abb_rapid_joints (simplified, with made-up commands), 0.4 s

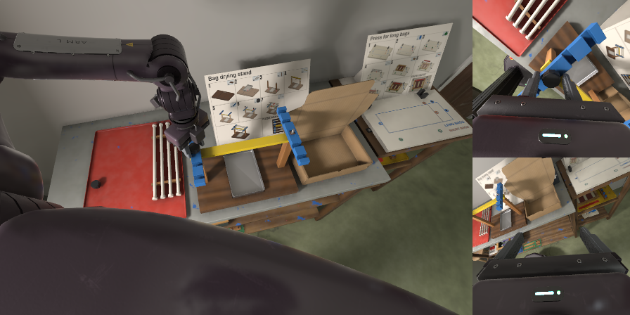R joints 71 132 -88 110 -34 44 -105, 320 -525 404, 64 42 -64, 33 -91 -26, 110. L joints 98 57 -111 117 -75 -3 37, 404 238 267, 0 0 -100, 93 -36 0, 43. Torso joints 909. Base. Head 17 60. Camera 117 18 803, 47 15 -87, 30 -96 0
T_ROB_R: MoveAbsJ [70.5,131.9,-88.0,109.9,-33.8,44.4,-104.8], v10, fine, tool0;
T_ROB_R: g_MoveTo 110.0;
T_ROB_L: MoveAbsJ [97.6,57.4,-111.2,117.0,-74.8,-2.9,37.4], v10, fine, tool0;
T_ROB_L: g_MoveTo 43.2;
Set_torso [909.2];
Set_base [0.0,0.0,0.0];
Set_head [17.2,60.2];

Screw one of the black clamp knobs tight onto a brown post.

T_ROB_R: MoveAbsJ [70.5,131.9,-88.1,109.9,-33.8,44.4,-104.8], v10, fine, tool0;
T_ROB_L: MoveAbsJ [97.6,57.0,-111.4,116.7,-74.8,-2.8,91.2], v10, fine, tool0;
